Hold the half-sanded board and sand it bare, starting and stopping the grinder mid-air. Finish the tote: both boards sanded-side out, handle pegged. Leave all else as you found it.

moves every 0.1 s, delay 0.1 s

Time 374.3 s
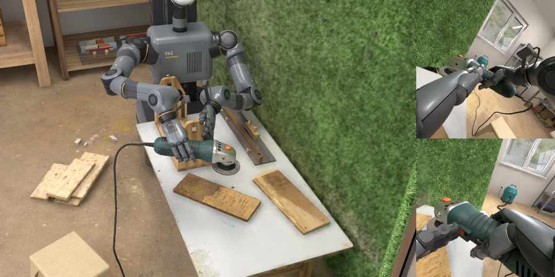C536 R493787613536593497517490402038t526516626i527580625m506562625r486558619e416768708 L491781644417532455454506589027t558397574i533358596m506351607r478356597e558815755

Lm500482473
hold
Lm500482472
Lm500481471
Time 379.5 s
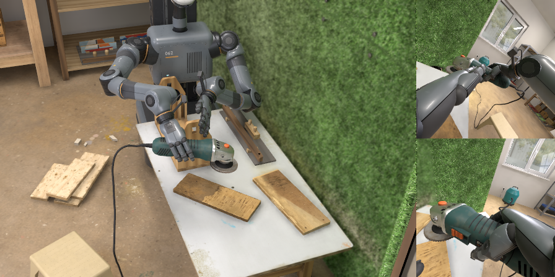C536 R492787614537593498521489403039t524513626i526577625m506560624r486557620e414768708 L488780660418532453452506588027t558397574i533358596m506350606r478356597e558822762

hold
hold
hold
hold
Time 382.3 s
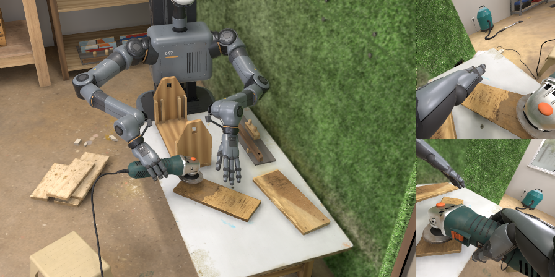C536 R464826636533594507550489414040t520513626i526576625m506561625r486560621e381783725 L524823641474596505474488596027t558397574i533358596m506350606r478356597e564794745

L533529504508510487500
Rt503524498r500498500 L530527504507510488500
L518516503505506493500
L507505502
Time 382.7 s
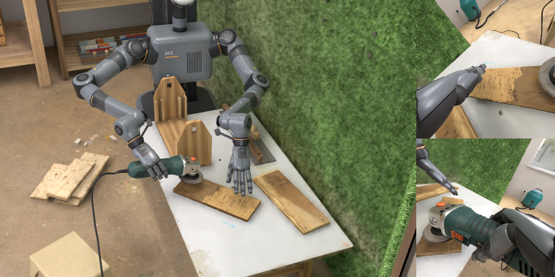C536 R464826636533594507550489414039t521512626i526576625m506561625r486558620e381783725 L539836643494598520485479597027t558397574i533358596m506350606r478356597e563792744

Rt504524498r500503501
hold
hold
Rr500499499
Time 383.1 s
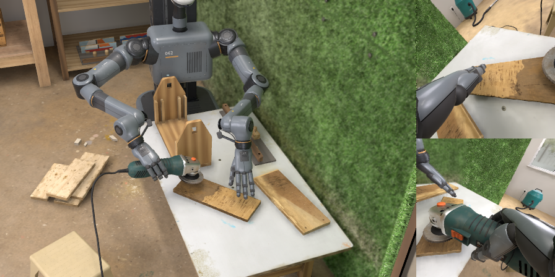C536 R464826636533594507550489414039t523513626i526576625m506560625r486560621e381783725 L541838643496597522486477596027t558397574i533358596m506350606r478356597e563792744

L500498500
hold
Rt504524498r500497499
hold
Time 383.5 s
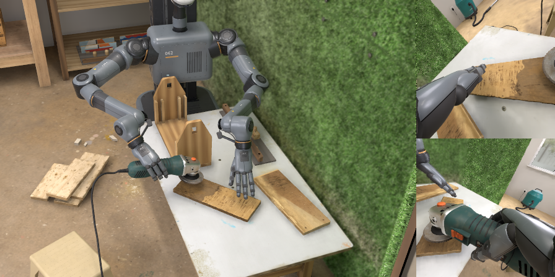C536 R464826636533594507550489414039t523513626i526576625m506560625r486559620e381783725 L541838643496597522486478596027t558397574i533358596m506350606r478356597e563792744

hold
R499494500r500501501
hold
hold
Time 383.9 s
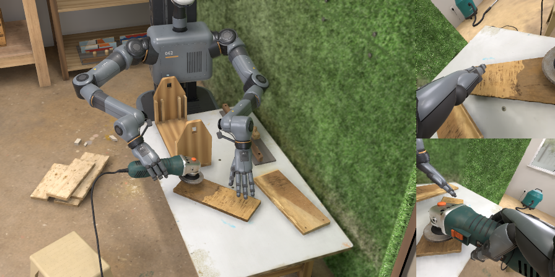C536 R464826636533594507550489414039t524513626i526577625m506560624r487557619e381783725 L541838643496597522486478596027t558397574i533358596m506350606r478356597e563792744

Rr500502501
hold
hold
hold
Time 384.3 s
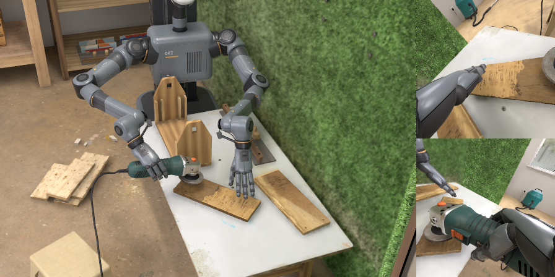C536 R464826635533594507550489414039t524513626i526577625m506560624r486559621e381783725 L541838643496597522486478596027t558397574i533358596m506350606r478356597e563792744

hold
hold
hold
hold
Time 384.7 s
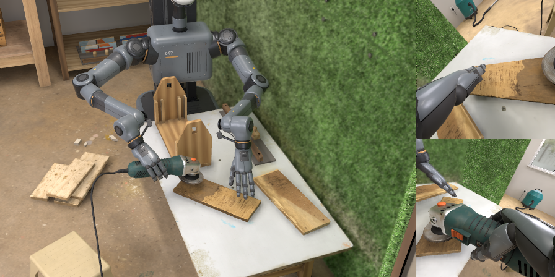C536 R464826635533594507550489414039t524513626i526577625m506560624r486559621e381783725 L541838643496597522486478596027t558397574i533358596m506350606r478356597e563792744

hold
hold
hold
hold
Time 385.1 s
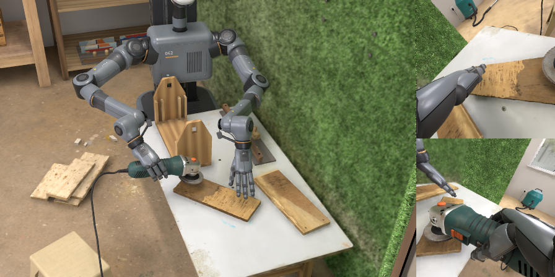C536 R464826635533594507550489414039t524513626i526577625m506560624r486559621e381783725 L541838643496597522486478596027t558397574i533358596m506350606r478356597e563792744

hold
hold
Rt505524498r500501500
hold
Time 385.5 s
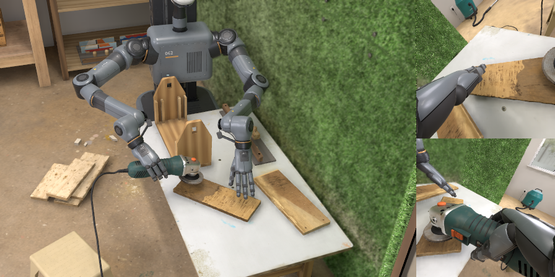C536 R464826635533594507550489414039t524513626i526577625m506560624r486559621e381783725 L541838643496597522486478596027t558397574i533358596m506350606r478356597e563792744

hold
Rr500499499
hold
Rt503524498r500498499
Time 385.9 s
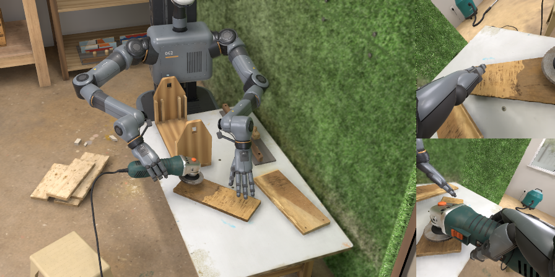C536 R464826635533594507550489414039t525513626i526577625m506560624r486560621e381783725 L541838643496597522486478596027t558397574i533358596m506350606r478356597e563792744

Rr500497499
hold
hold
Rr500501501
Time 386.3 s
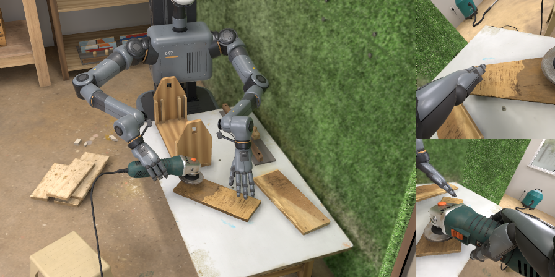C536 R464826635533594507550489414039t525513626i526577625m506560624r486557619e381783725 L541838643496597522486478596027t558397574i533358596m506350606r478356597e563792744

hold
hold
Rr500503501
hold
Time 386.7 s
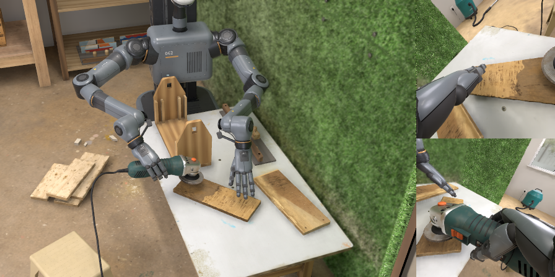C536 R464826635533594507550489414039t525513626i526577625m506560624r486558620e381783725 L541838643496597522486478596027t558397574i533358596m506350606r478356597e563792744

hold
Rr500500499
R500497503 L500503501
R498505508500500499500r500498499 L500514500499501499500
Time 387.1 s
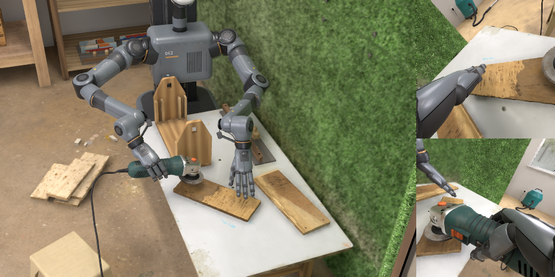C536 R464826635533594507550489414039t525513626i526577625m506560624r486560621e381783725 L541838643496597522486478596027t558397574i533358596m506350606r478356597e563792744

R496513512r500497499 L500523500
R496517514500499499500 L500524500
R497514512500499499500 L500520500
R498510509 L500515501
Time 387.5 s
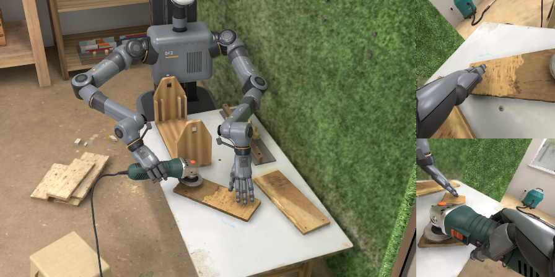C536 R463833640532595507550489414039t525513626i526577625m506560624r486558619e379785727 L541846643497598522487478597027t558397574i533358596m506350606r478356597e561795744

R499506504 L501517502m500498497e499503501
R499506502 L501520502
R499507500 L501520503m500504503
R500507499e501501499 L501517504m500504504
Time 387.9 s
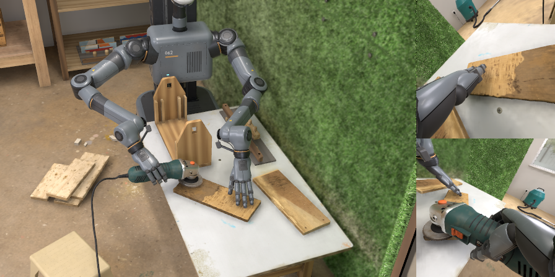C536 R463838642533594507551488415039t525513626i526576625m506560624r486557619e378787729 L541850642498599517487483598030t558397574i533358596m506344598r478356597e562797745

R500507499e501501499 Lm500505504
R499506499e501501499 Lm500505505
R499505498e501501499 Lm500506505
Re501501499 Lm500508508
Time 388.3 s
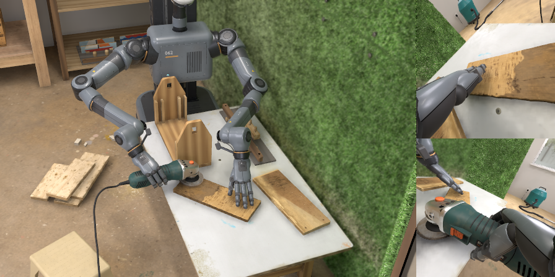C536 R463842642533594508552489415038t524513626i526574625m506560624r486558619e378788729 L540851642499599514487486598032t558397574i533357596m506342594r478355596e562798746

Rt503524498i498478494 Lm500510510r500502502
Li500501502m500509510r500502503
Lm500509511
Lm500509512
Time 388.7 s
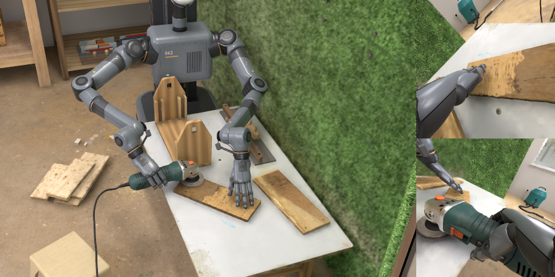C536 R463843642534594507551488415037t524513626i526574624m506560624r486558619e378789729 L541851641499599515487485598031t558397574i533356595m506343594r478354595e562798746

Li500501501m500510513
Lm500511513r500502502
Lm500511514
Li500502502m500513515r500502502
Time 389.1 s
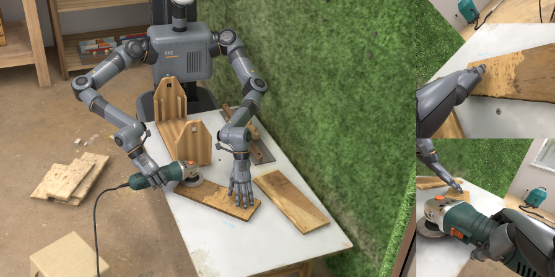C536 R463843642534594507551488415037t524513626i526574624m506560624r486558620e378789729 L540851641499599514487486598032t558397574i533356595m506343595r478354596e562798746

Lm500514516r500503504
Li500502503m500513515r500504504
Li500502502m500514515
Lm500514516r500502503
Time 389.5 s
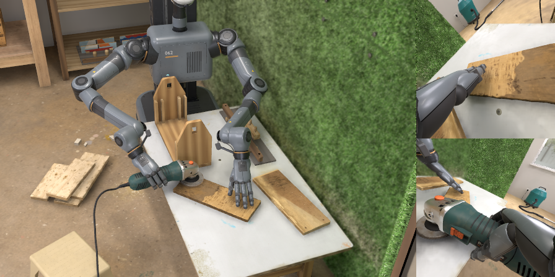C536 R463843642534594507551488415037t524513626i526574624m506560624r486558620e378788729 L540851641499599514487486598031t558397574i533357596m506343596r478355597e562798746

Ri498479495r500498499 Li499505505m500513514r500502503
Li500501500m500513515
Li500500499m500515516r501505505
Li500499498m500515516r500501500
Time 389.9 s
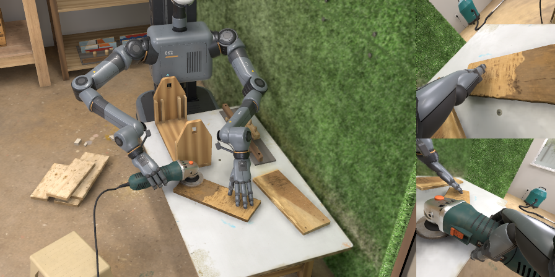C536 R463843642534594507551488415037t524513626i526574624m506560624r486558619e378788729 L540851641499599514487486598029t558397574i533360599m506344598r478357599e562798746

Li500499497m500514514
Li500499496r500500498
Lm500514514
Li500499496m500516516r500500498
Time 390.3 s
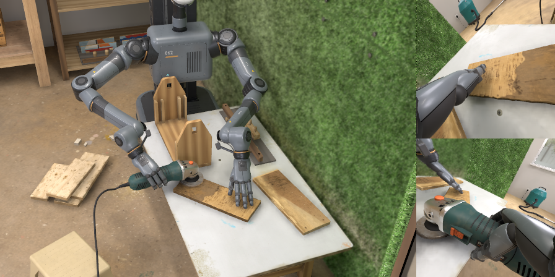C536 R463843642534594507551488415037t524513626i526574624m506560624r486558619e378788729 L541851641499599513487486598029t558397574i533359599m506345599r478357599e562798746

Li500499498m500517517r500501499
Li500499500m500518518r500499499
R499498499 Li500499501m500519518r500498498
Lr500499500
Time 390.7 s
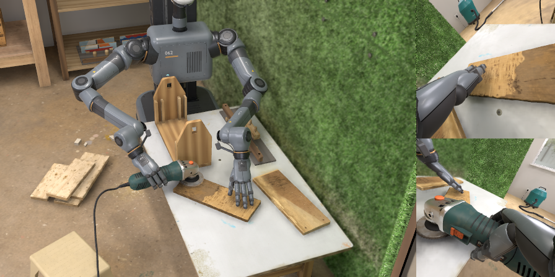C536 R463843642534594507551488415037t524513626i526574624m506560624r486558619e378788729 L540851641499599514487486598030t558397574i533358595m506344598r478357597e562798746

Lm500520519
Lm500521519
Lm500522520
hold
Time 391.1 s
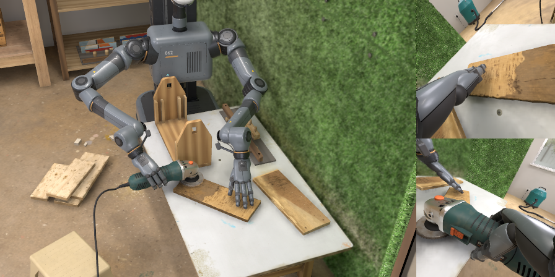C536 R463843642534594507551488415037t524513626i526574624m506560624r486558619e378789729 L541851641499599514487486598030t558397574i533357596m506344598r478356597e562798746

Lm500522520
Lm500523520
Lm500523521r500499500
hold
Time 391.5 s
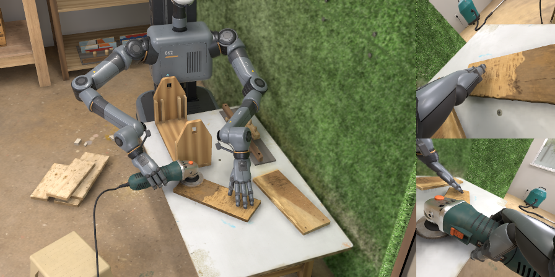C536 R463843642534594507551488415037t524513626i526574624m506560624r486558619e378789729 L541851641499599513487486598030t558397574i533357596m506345599r478356597e562798746

Lm500524521
Lm500525522
hold
Lm500526522
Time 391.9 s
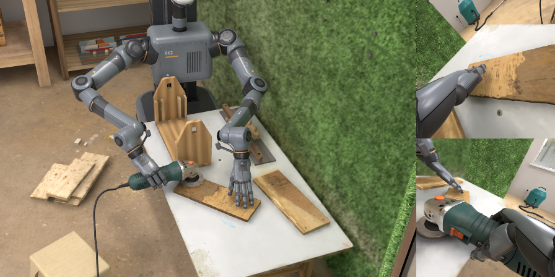C536 R463843642534594507551488415037t524513626i526574624m506560624r486558619e378789729 L541850641499599513487487598030t558397574i533357596m506345599r478355597e562798746

hold
Lm500526522
R501498498 Lm500527522
R503498498
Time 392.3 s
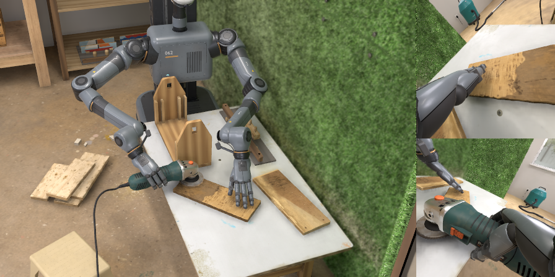C536 R463843642534594507551488415037t524513626i526574624m506560624r486558619e378789729 L541850641499599513487487598030t558397574i533357596m506346600r478355597e562798746

R504498497
R504498497 Lm500527522
R504497496
R505497496 Lm500528523
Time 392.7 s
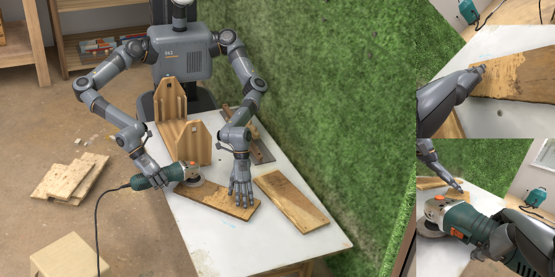C536 R464843642534594507551488415037t524513626i526574624m506560624r486558619e380789728 L541850641499599513487487598029t558397574i533357596m506346600r478355597e562798746

R505498496
R505498497500501502500t504524498r500497499
R504498497
R504498496
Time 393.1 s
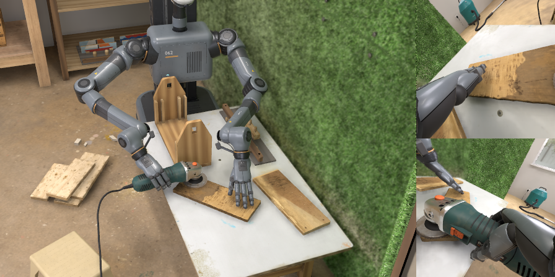C536 R467843640533594507551488415037t525513626i526574624m506560624r486558619e382790726 L541850641499599513487487598029t558397574i533357596m506346601r478355597e562798746

R504498496 Lm500528523
R504498496 Lm500529523
R504497496
R504498496 Lm500528522
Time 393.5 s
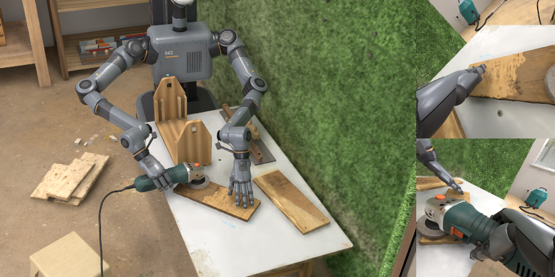C536 R469843639533594507551488415037t526513626i526574624m506560624r486557619e383791725 L541850641499599513487487598029t558397574i533357596m506347601r478355597e562798746

R505498497
R504498497 Lm500529522
R504498497
R504497496
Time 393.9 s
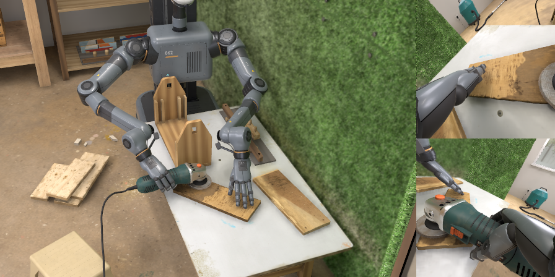C536 R471843638533594507551488415037t526513626i526574624m506560624r486557619e385791724 L541850640499599513487487598029t558397574i533357596m506347601r478355597e562798746

R505497496
R504497496t501524498
R504498496
R504498496
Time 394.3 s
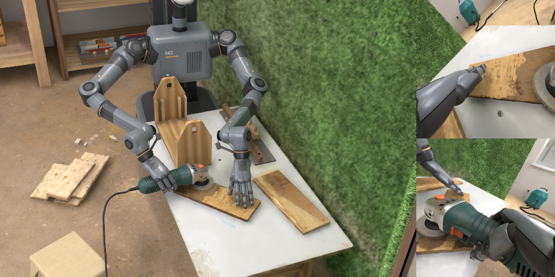C536 R473843637533594507551488415037t525513626i526574624m506560624r486557619e387792723 L541850640499599513487487598029t558397574i533357596m506348602r478355597e562798746

R505498497 Lm500527521
R505498497
R505498496
R504498496
